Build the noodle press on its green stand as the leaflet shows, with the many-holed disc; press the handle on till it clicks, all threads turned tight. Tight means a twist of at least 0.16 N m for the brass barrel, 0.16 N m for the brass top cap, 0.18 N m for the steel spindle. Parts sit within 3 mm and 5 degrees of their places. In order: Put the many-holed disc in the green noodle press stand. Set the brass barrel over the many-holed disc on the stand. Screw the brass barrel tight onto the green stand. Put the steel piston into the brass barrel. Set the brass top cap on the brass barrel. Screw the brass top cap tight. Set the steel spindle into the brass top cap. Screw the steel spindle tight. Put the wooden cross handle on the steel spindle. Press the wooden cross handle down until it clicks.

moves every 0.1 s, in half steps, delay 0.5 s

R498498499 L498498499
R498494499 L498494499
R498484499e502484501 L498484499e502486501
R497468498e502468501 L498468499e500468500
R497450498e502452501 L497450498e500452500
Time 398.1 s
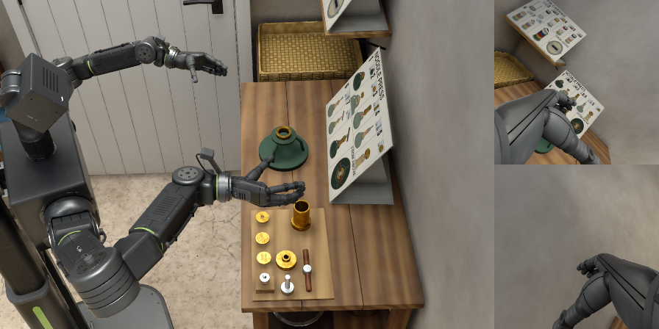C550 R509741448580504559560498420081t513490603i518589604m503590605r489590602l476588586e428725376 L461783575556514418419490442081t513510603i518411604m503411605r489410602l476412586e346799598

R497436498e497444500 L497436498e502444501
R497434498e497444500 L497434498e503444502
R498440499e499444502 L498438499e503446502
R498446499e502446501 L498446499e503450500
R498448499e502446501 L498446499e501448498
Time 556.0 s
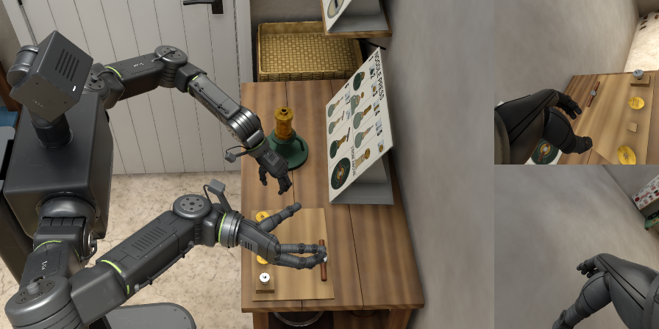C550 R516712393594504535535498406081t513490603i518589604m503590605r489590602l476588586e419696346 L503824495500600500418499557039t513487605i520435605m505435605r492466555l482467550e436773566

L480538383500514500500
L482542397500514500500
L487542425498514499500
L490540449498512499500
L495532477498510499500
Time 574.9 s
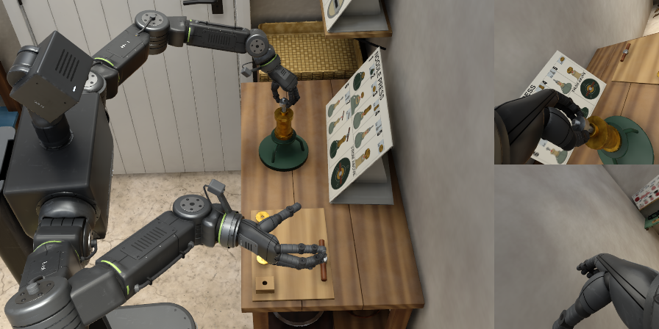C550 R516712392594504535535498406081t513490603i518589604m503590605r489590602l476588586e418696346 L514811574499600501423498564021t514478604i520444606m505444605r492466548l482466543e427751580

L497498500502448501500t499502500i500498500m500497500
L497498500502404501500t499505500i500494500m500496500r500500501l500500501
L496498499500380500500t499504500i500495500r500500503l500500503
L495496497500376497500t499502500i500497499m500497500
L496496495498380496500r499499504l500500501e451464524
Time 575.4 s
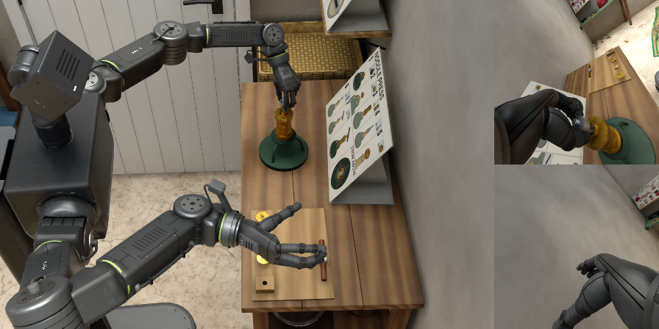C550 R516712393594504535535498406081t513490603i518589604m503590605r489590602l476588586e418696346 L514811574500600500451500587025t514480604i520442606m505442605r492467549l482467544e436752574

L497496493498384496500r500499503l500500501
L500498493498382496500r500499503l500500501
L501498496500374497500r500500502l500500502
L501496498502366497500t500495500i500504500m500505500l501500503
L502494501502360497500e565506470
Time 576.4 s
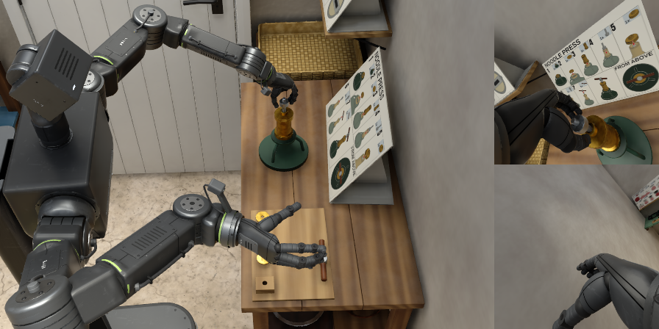C550 R516712393594504535535498406081t513490603i518589604m503590605r489590602l476588586e419696346 L514811574500600498427499432026t513480604i520440605m505441605r492467555l482467550e424746581

Lt501496499i499500500m500503499
Lt501491498i499503499m499506498r500500499l500500499
Lt501490498r500500497l500500498
L498500499499524502500t501490498i499505498m500506498
L498500499499566502500l501500498
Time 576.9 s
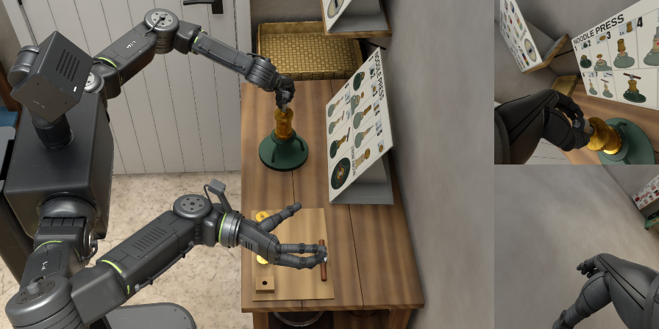C550 R516712393594504535535498406081t513490603i518589604m503590605r489590602l476588586e418696346 L514811574501600500443500418025t512481605i521444606m506443606r492467555l482467550e430746578

L497500498499606502500r500500498l501500498
L496500499500630500500t500490498r500500498
L496500499498634499500t500489497m500506498r500500498l500500498e457490519
L496500499500626497500t500488497i499507499m500507498r500500498l500500498
L497500500500618497500t500487496i499508498m500509497r500500498
L497500500500616497500t500487497r500500498l500500498
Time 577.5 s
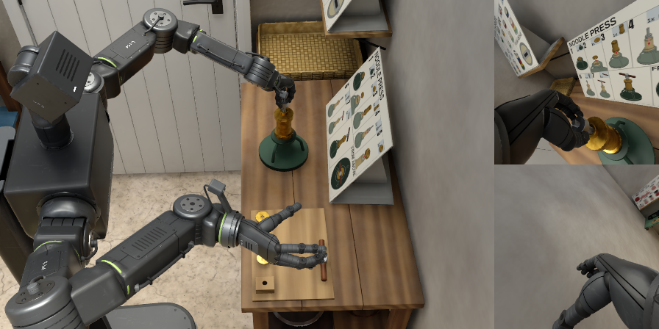C550 R516712393594504535535498406081t513490603i518589604m503590605r489590602l476588586e418696346 L514811574499600500427499432022t513479604i520444605m505445605r492467553l483467548e425746581

L499500502498620499500r500499498
L498498499497626498500l500499499
L498500499497630498500t499489497i499506498m500507497
L497500498497600498500t499495499i500503500m500503499
L497500498497560498500t499500500i500499500m500499500r500501501l500501501
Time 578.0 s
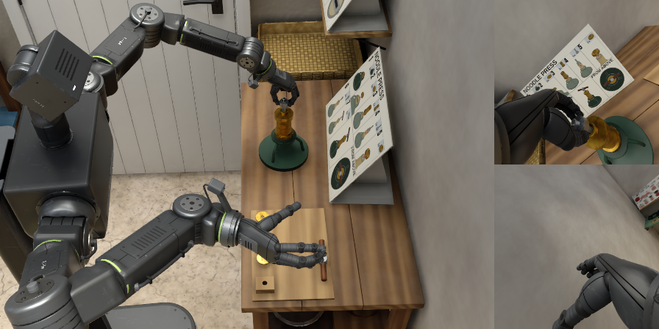C550 R516712393594504535535498406081t513490603i518589604m503590605r489590602l476588586e419696346 L514811574498600501401498517021t513478604i520444605m505444605r492467550l482467545e421746583

L497498498t500501500
L497498498499504502500t500502500i500498500m500498500
L497498498500466503500t500502500i500498500m500498500e472488519
L497500500502420501500t499504500i500496500m500496500
L496498499502386501500i500497500
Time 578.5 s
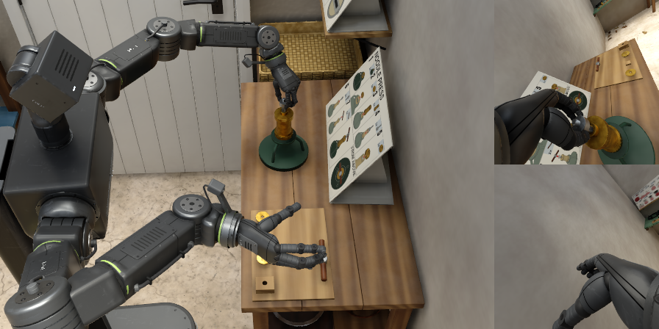C550 R516712393594504535535498406081t513490603i518589604m503590605r489590602l476588586e419696346 L514811574501600500449500586023t513479604i520443605m506444605r492466548l482466544e435752574

L494498498500376497500m500496500r500500502l500500501
L495496497498378496500i500499500m500498500l500500503
L497496493498384496500r500500504e471466516
L500496493498388496500l501501502
L500496493500382497500i500499500l500500501e504498498
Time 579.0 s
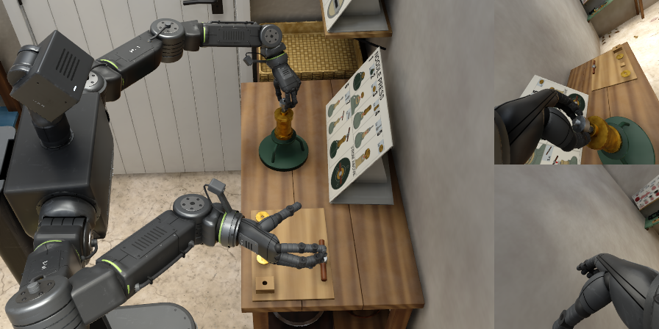C550 R516712393594504535535498406081t513490603i518589604m503590605r489590602l476588586e419696346 L514811575498600502424498565031t513483604i520439605m506439605r492467549l482467545e427750579

L500496497500372497500t500497500i500503500m500503500r500499503l500500503
L500496500502364497500t500495500i500505500m500505500
L502496501502368497500t500495500m500505500
L500496500504404498500t500495500i500505500m500505500
Lt500496500i500505500m500505500
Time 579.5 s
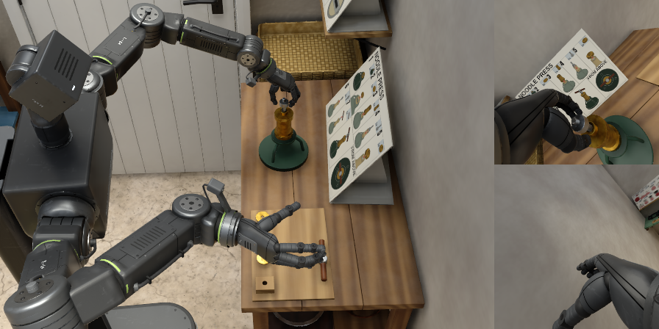C550 R516712393594504535535498406081t513490603i518589604m503590605r489590602l476588586e419696346 L513811574498600500400498494033t513484604i520438605m506437605r492467553l482468548e420744583

Lt500501500i500505500m500501500
Lt501495499i499502500m500503499l501500499
Lt502488497i499503499m499505498r500500498l501500498
L497500498500506500500t502483496i498506498m499507497
L498500499500544500500r500500497l501500498e476492513
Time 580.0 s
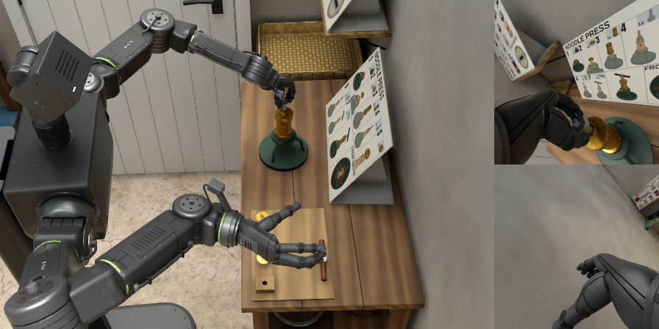C550 R516712393594504535535498406081t513490603i518589604m503590605r489590602l476588586e418696346 L514811574501600500442500419024t512480605i520444606m506443606r492466556l482467550e429747579

L497500500499588502500t502484496i499509498m500509497l500500498
L497500500499622502500r499500498
L496500499500634500500r499500498l500500498
L496500499498630499500r500500498
L497500500500622497500
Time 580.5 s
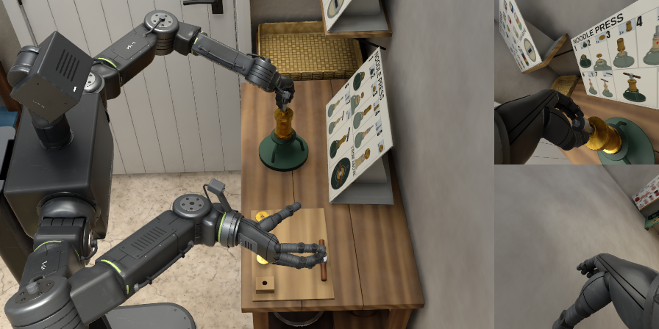C550 R516712393594504535535498406081t513490603i518589604m503590605r489590602l476588586e418696346 L514811574500600500438500422021t512478604i520444606m505444605r492466554l483467549e429747579

L499500502500618497500t500486496i498509497r500500498l500499498
L499500502500618497500
L498500499498622499500
L498500499497628498500m500508497r500499498l500499498e587530454
L498500499497618498500t500491498i499506499m500505499r500500499l500500499
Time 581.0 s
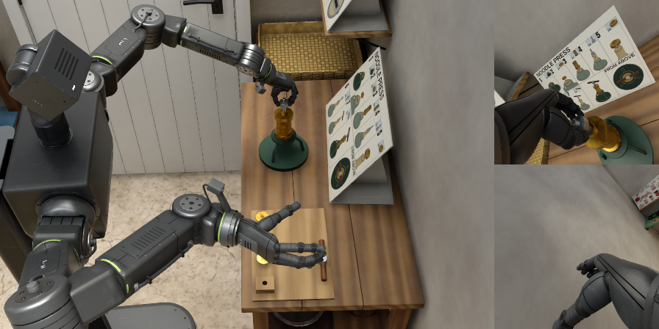C550 R516712393594504535535498406081t513490603i518589604m503590605r489590602l476588586e419696346 L514811574498600500400498500021t513477605i521444606m505444605r492466551l482467546e420746583

L498498499497582498500t500498500i500501500m500501500r500500501l500500501
L498498496498542499500t500501500i500499500m500499500
Lt499501500i500499500m500498500r500500501l500500501
L497500498500486500500t499502500i500498500m500498500
L497500500500442500500t499502500i500497500m500497500
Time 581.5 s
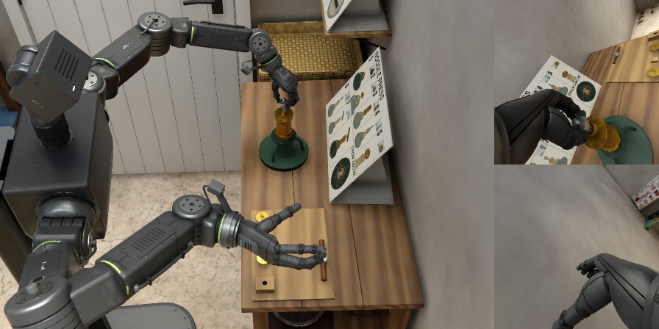C550 R516712392594504535535498406081t513490603i518589604m503590605r489590602l476588586e419696346 L514811574499600501430498572021t513477605i520444605m505444605r492466548l482466544e431751577

L497500500502402501500t499505500i500495500m500495500r500500502l500500501
L496496499500380500500t500504500r500500503e415466550
L495494497500376497500r500500503
L496496495498382496500r500500503l500500501
L497498493498386496500r500500503l500500501
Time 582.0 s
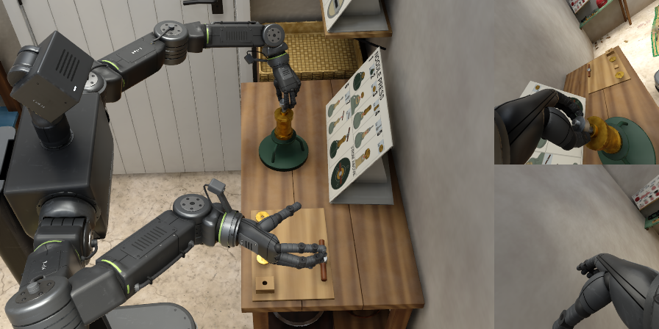C550 R516712393594504535535498406081t513490603i518589604m503590605r489590602l476588586e418696346 L514812574500600501443499582027t513481605i520441606m505441606r492466550l482466545e433752575

L499498494498386496500r500500502l500500501
L501496496500376497500r500500502l500500501
L501496498502366497500t499493500i500507500m500506500l501501503
L502496501502362497500t499494500l501501503
L500496500504384498500t500494499i500507499m500506499
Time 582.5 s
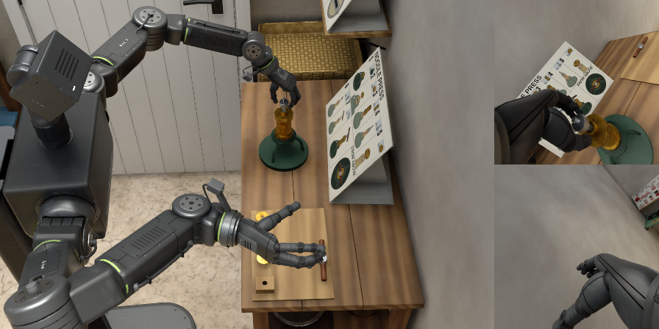C550 R515711393594504535535498406081t513490603i518589604m503590605r489590602l476588586e419696346 L513812574498600501402498518035t513484605i520437606m505437606r492466553l482466546e420745583

L498496499503428500500t500494499i500507499m500506499
Lt501499500i500502500m500506500
Lt501496499i499503499m500503499
Lt502489498i498505499m500505498r500500498l500500499
Lt502483495i498508497m500507496l500500498
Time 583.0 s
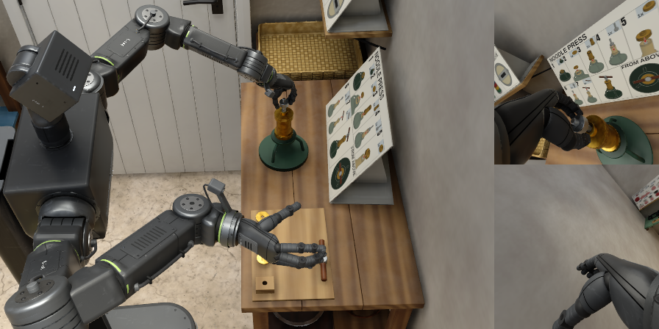C550 R516712393594504535535498406081t513490603i518589604m503590605r489590602l476588586e419696346 L514811574500600499426499432025t512480605i520443606m505442606r492466556l482467549e427746580

L497498500500524500500r500500497l501500498
L497498500500566500500i499510498m499509497l501500498
L497498500500606500500r500500498l501500498
L496498499500630500500i499509498r500500498l500500498
L496498499498634499500r500500498l500500498
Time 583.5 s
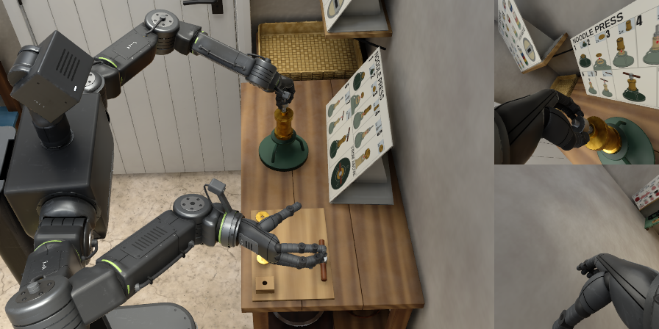C550 R516712393594504535535498406081t513490603i518589604m503590605r489590602l476588586e418696346 L514811574500600500443500418022t512478605i520444606m505443606r492466554l482467549e430747578

L497498500498628499500
L497498500500620497500t500486496i498510497r500500498l500500498
L499498502500616497500
L499498502498618496500
L500498500497624498500t499485496m501508497r500499498l500499499e574530462
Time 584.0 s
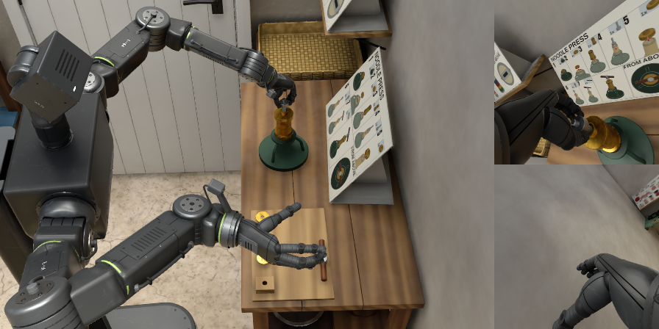C550 R515711393594504535535498406081t513490603i518589604m503590605r489590602l476588586e418696346 L514811574498600500407498464021t513477604i521444606m504444605r492467552l483467546e421746583

L498498499497630498500t499487497i498508498m501507498
L498498499497602498500t499495499i499503499m500503499r500500499
L498498499497560498500t500500499i500499500m499500500r500501501l500501501
L497498498498524499500t500501500m499499500
L497498498500504500500t500501500i500498500m500498500
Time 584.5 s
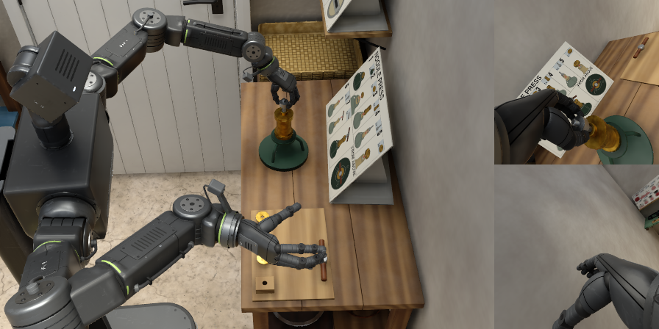C550 R516712392594504535535498406081t513490603i518589604m503590605r489590602l476588586e418696346 L514812574498600501413498550021t513478604i521444606m504444605r492467549l482467544e425750580

L497498498500466500500t499502500i500498500m500497500
L497498500502420501500t499504500i500495500m500495500r500500501
L497498500502386501500t499505500i500495500r500500502l500500501e415468555
L496496499501376498500t499503500m501497500r500499504l500499503
L495496497498380496500l500500503
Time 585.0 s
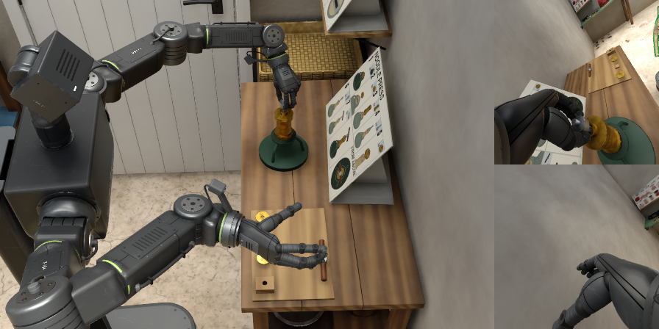C550 R516712393594504535535498406081t513490603i518589604m503590605r489590602l476588586e418696346 L514812574500600500452500588024t514480604i521443606m504443606r492467549l482467544e436753573

L497496493498384496500r500500502
L499498492498388496500i499500499r499500503l500500503
L502496494500380497500
L501496498501372496500t500497500i500505499m500504499
L502494501502364497500t500495500i500504500m500506499
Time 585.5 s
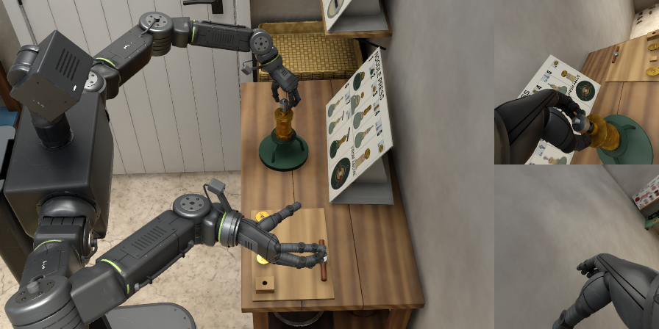C550 R515711393594504535535498406081t513490603i518589604m503590605r489590602l476588586e419696346 L513812575498600501406497534034t513484604i521437606m505437606r492466553l482467547e422747582

L500496500502368497500t500495500
L498496499503404500500t500496500i500504500m500505500
L500498497503448500500t500496500i500504500m500504500
L498498499t500501500i500504500m500499500
Li500502500m500499500
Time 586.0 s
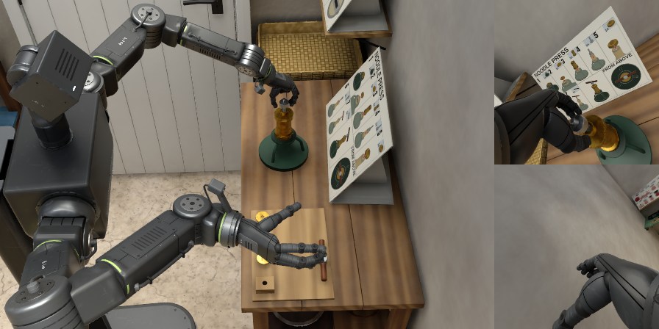C550 R516712393594504535535498406081t513490603i518589604m503590605r489590602l476588586e419696346 L514812574499600499414499448029t512482604i520440605m505440605r491466556l482467550e423746582

L496498499t502493499m500503499r500500499
L496498499500508500500t502488497i499504499m500507498r500500497l501500498
L497500498500546500500t501492498i499502499m500505498
L498500499500588500500t501492499i499504499
L497500500500622500500t500491498i499505499m500505499r500500498l501500498
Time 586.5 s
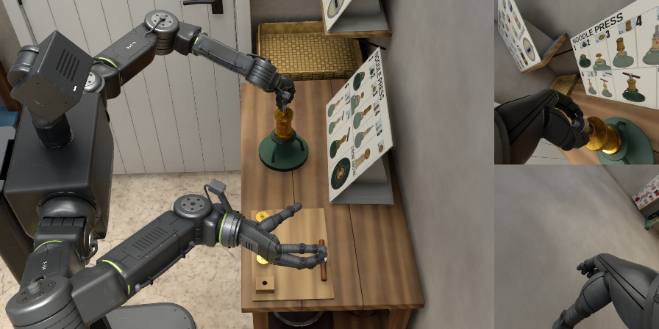C550 R516712393594504535535498406081t513490603i518589604m503590605r489590602l476588586e419696346 L514811574500600500443500418025t512481605i520444605m505442605r491466556l482467550e430747578

L496500499500634500500t500489498m500506499r500500498
L496500499500630500500t500488497i499506498m500507498r500500498l500500498
L497500500498622499500t500488497i499508498r500500498l500500498
L499498502500618497500t500488497m500509497r500500498
L499498502500618497500t500487496r500499498l500499498
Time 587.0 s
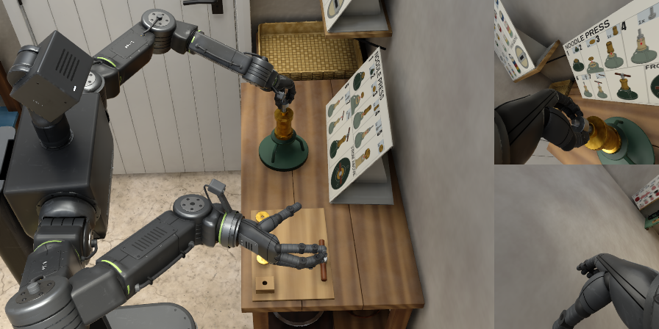C550 R516712393594504535535498406081t513490603i518589604m503590605r489590602l476588586e419696346 L514812574499600500421499439022t513479604i520444605m505444605r491466553l482467548e423747582

L498498499498622496500r500499498
L498498499497628498500t498487496m500508497
L500498497496618499500t499492498i500505499m500505499e600526436
L498498496497580498500t500499500i500501500m500501500r500500501
L498498496498540499500t500501500i500499500m500499500l500501501
